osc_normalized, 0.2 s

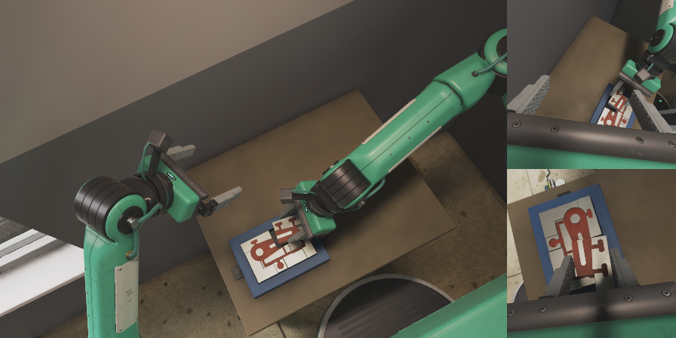R 431 191 95, 8 54 -84, 99 -15 0, 50. L 525 292 341, 25 -66 -70, -94 -34 -1, 110. Camera 224 278 981, 39 -8 -92, -43 -89 -10

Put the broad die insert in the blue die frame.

[0.014, 0.035, -0.029, 0.005, 0.000, 0.147, 0.31, 0.000, 0.000, 0.000, 0.000, 0.000, 0.000, -1.00]
